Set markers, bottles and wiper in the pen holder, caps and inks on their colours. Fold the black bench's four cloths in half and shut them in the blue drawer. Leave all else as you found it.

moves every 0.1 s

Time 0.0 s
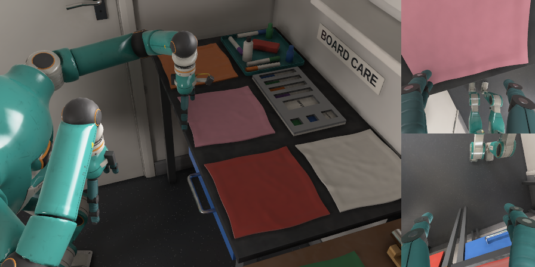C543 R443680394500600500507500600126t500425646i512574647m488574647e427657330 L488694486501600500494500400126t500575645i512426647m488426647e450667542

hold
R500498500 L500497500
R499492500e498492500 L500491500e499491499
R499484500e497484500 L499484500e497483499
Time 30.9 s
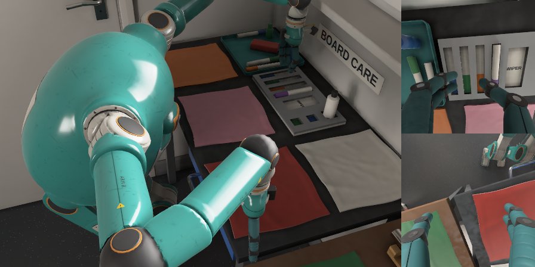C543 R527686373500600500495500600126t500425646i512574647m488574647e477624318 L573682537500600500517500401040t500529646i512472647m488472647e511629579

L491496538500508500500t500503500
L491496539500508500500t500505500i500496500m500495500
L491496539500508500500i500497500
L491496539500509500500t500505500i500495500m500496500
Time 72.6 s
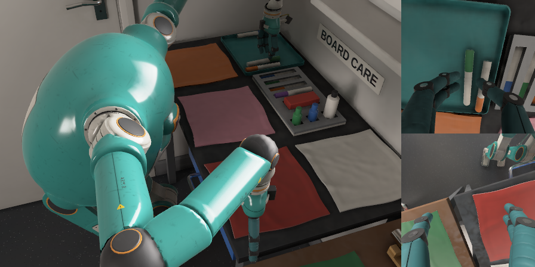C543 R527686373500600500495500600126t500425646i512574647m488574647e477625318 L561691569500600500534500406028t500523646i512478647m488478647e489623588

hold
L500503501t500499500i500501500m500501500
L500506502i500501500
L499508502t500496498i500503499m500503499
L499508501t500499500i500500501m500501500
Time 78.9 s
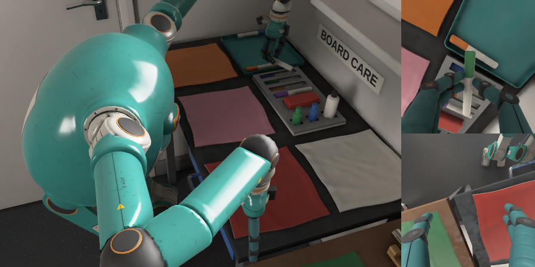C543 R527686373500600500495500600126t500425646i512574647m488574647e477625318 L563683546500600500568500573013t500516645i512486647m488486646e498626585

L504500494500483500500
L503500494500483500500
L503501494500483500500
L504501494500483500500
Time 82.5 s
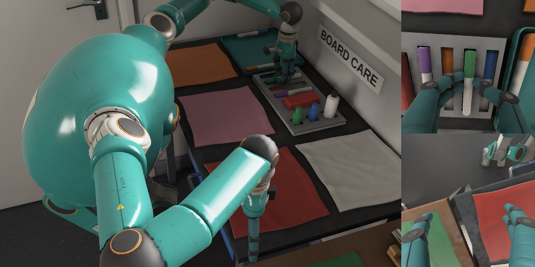C543 R527686373500600500495500600126t500425646i512574647m488574647e477625318 L569695535500600500469500595014t500516645i512486647m488486646e509633580

Lt500502500i500498500m500498500
Lt500504500i500497500m500497500
Lt500505500i500495500m500496500
Lm500495500
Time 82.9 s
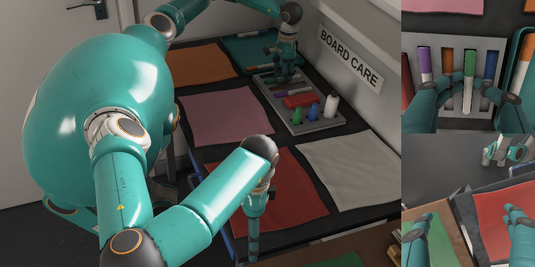C543 R527686373500600500495500600126t500425646i512574647m488574647e477625318 L569695535500600500469500595019t500519645i512483646m488483646e509633580

Lt500505500i500495500
Lm500496500
Li500497501
Lt500503501i500497501m500497501
Lt500501501i500499501m500499501
Lt500496499i500503499m500503499
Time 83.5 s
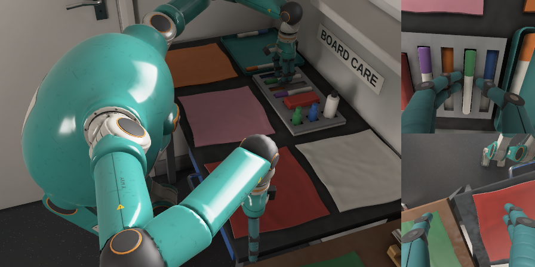C543 R527686373500600500495500600126t500425646i512574647m488574647e477625318 L569695535500600500469500595026t500523645i512481646m488480646e509633580

Lt500491497i500506498m500507498
L500497500t500490497i500507498
L500490500t500494498i500504499
L500483501t500506503i500494502m500495502
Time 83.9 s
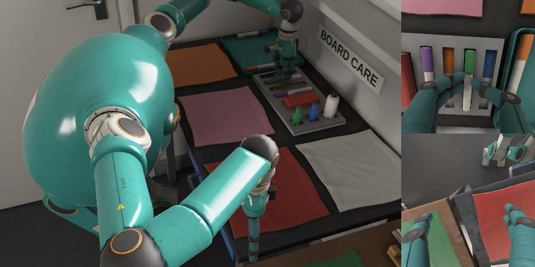C543 R527686373500600500495500600126t500425646i512574647m488574647e477625318 L569693535500600500469500595011t500514642i512486645m488486644e509633580

L498482504t500508503i500493502
L497488505
hold
hold
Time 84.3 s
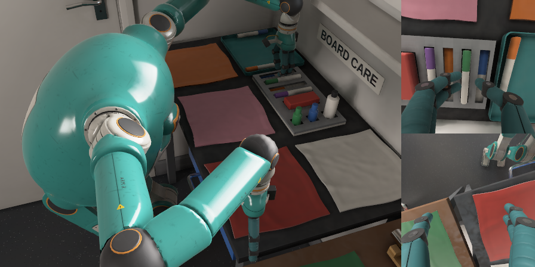C543 R527686373500600500495500600126t500425646i512574647m488574647e477625318 L568688536500600500469500595025t500521645i512480646m488480646e508631581

hold
L496499508
L492498516m500499500
L488498522500501500500
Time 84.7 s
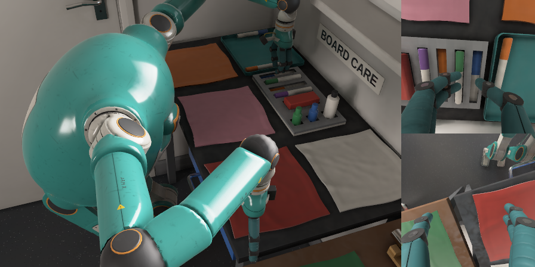C543 R527686373500600500495500600126t500425646i512574647m488574647e477625318 L566688541500600500469500595025t500522645i512480646m488480647e505630582

L486498526
L485497528500501500500
L485497528500501500500t500501500i500499500
L486500527500501500500
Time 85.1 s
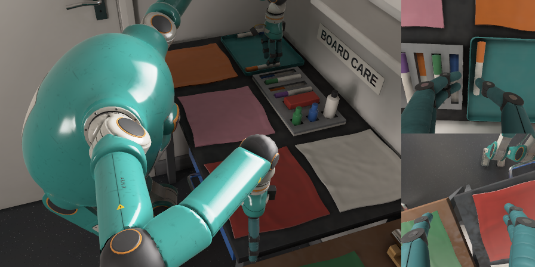C543 R527686373500600500495500600126t500425646i512574647m488574647e477625318 L559687553500600500471500596026t500522645i512479647m488479647e493625586

L487503524500501500500
L492507515500501500500
L497511506
L500510501
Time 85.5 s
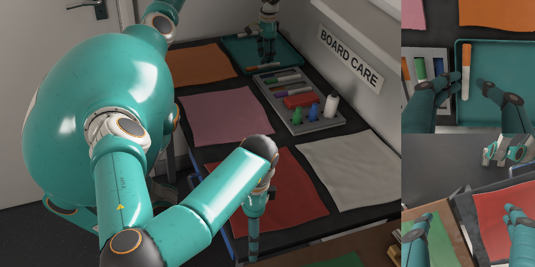C543 R527686373500600500495500600126t500425646i512574647m488574647e477625318 L556690559500600500472500596027t500522645i512479647m488479647e487622588

L500507500
L500504500
hold
hold
hold
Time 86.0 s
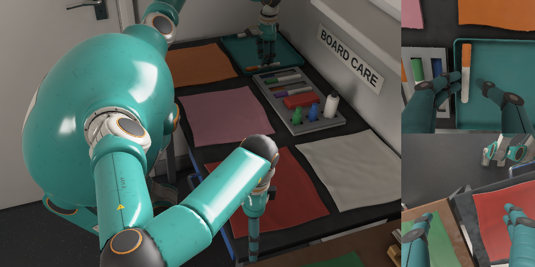C543 R527686373500600500495500600126t500425646i512574647m488574647e477625318 L556692559500600500472500596027t500522645i512479647m488479647e488622588

L499502499
L499505499
L498508500
L498509500
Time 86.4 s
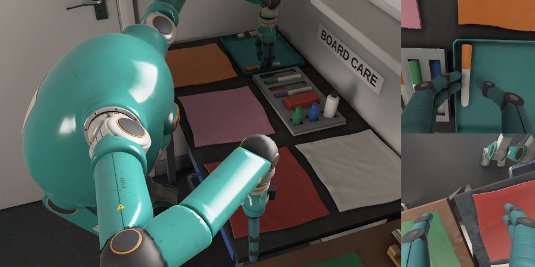C543 R527686373500600500495500600126t500425646i512574647m488574647e477625318 L555694558500600500472500596027t500522645i512479647m488479647e488622588

L498508502
L499506502
L499504502
L499503502
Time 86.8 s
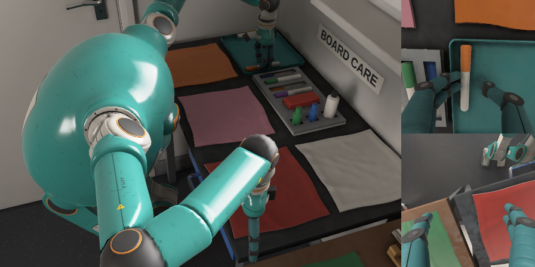C543 R527686373500600500495500600126t500425646i512574647m488574647e477625318 L555697559500600500472500596027t500522645i512479647m488479646e487623588

L499503502m500499500
L500503502
hold
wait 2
Lt500495500i500505500m500504500
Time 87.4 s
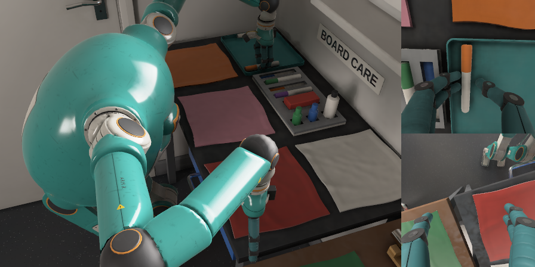C543 R527686373500600500495500600126t500425646i512574647m488574647e477625318 L555698560500600500472500596026t500522645i512479646m488480646e487623588

hold
hold
Lt500495500i500505500m500504500
Lt500495500i500505500m500504500
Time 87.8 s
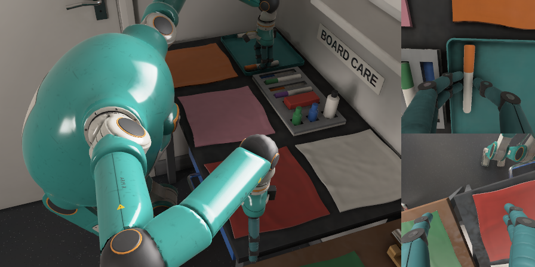C543 R527686373500600500495500600126t500425646i512574647m488574647e477625318 L555698560500600500472500596016t500517645i512484647m488484646e487623588

Lt500498500i500502500m500504500
Lt500498499i500502499m500501500
L500500500t500493497i500506498m500504498
Lt500488495i500509497m500507497
Lt500487494i500510496m500509496
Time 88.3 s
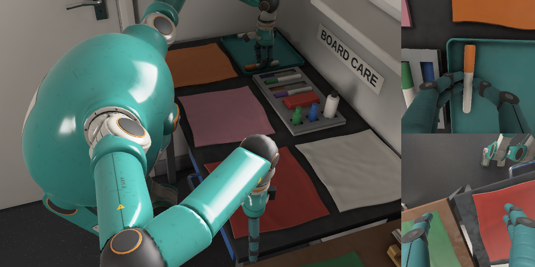C543 R527686373500600500495500600126t500425646i512574647m488574647e477625318 L555698560500600500472500596014t500516645i512485647m488485646e487623588

Lt500487495i500510496m500509497
hold
hold
L500494500
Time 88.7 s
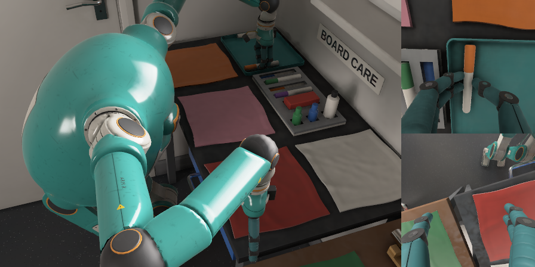C543 R527686373500600500495500600126t500425646i512574647m488574647e477625318 L555698560500600500472500596013t500515645i512486646m488485646e487623588

L500488500
L500482500
L501479498
L504481492
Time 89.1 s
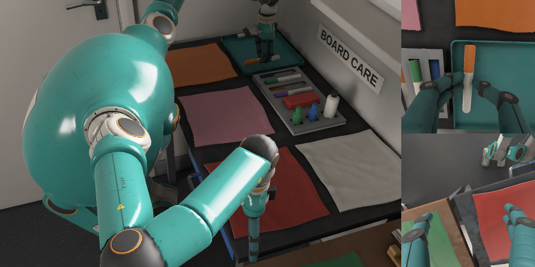C543 R527686373500600500495500600126t500425646i512574647m488574647e477625318 L555690560500600500472500596013t500515645i512486646m488485646e486621588

L509485485
L513492478
L515497473500499500500
L516500471
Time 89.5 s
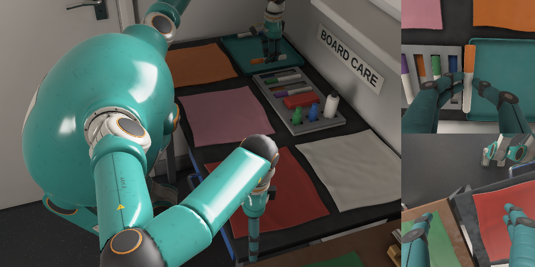C543 R527686373500600500495500600126t500425646i512574647m488574647e477625318 L560686551500600500471500596013t500515645i512486646m488485646e494625586

L516500471500499500500e527511490
L516500472e527509488
L516500471
L516501471500499500500
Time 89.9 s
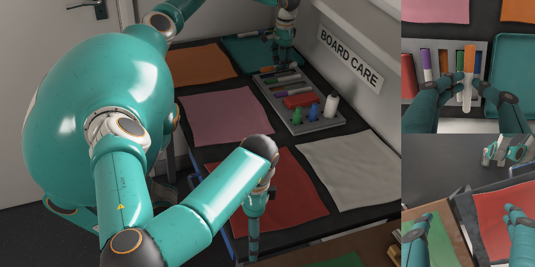C543 R527686373500600500495500600126t500425646i512574647m488574647e477625318 L567686538500600500470500595013t500515645i512486646m488485646e506630581

L516501471
L514503475
L511507480
L506510488
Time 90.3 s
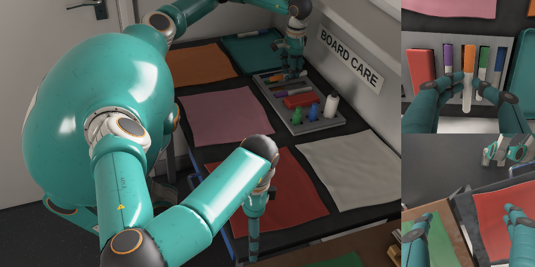C543 R527686373500600500495500600126t500425646i512574647m488574647e477625318 L574688527500600500469500595013t500515645i512486646m488485646e517635575

L502512496
L500511500
L500508500
hold
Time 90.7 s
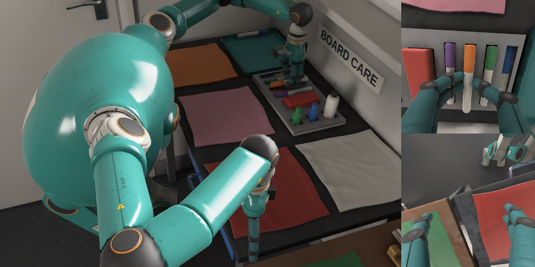C543 R527686373500600500495500600126t500425646i512574647m488574647e477625318 L574692526500600500469500595013t500515645i512486646m488485646e517637574

hold
hold
L499503501
L499505501
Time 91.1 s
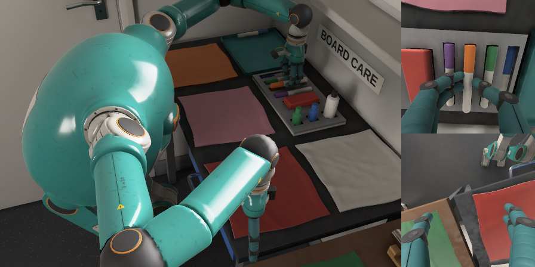C543 R527686373500600500495500600126t500425646i512574647m488574647e477625318 L574693526500600500469500595013t500515645i512486646m488485646e517637575

L500506501
L500506500
hold
hold
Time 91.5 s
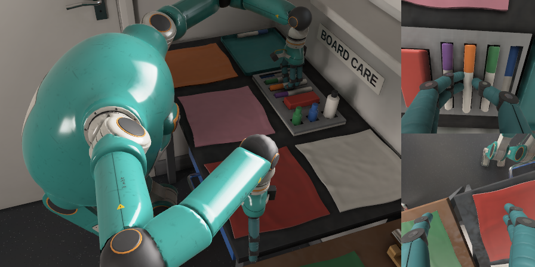C543 R527686373500600500495500600126t500425646i512574647m488574647e477625318 L574695526500600500469500595013t500515645i512486646m488485646e517638575

hold
Lt500494498i500505499m500505499
Lt500501500i500501500m500501500
Lt500502500i500498500m500499500
Lt500503500i500497500m500497500
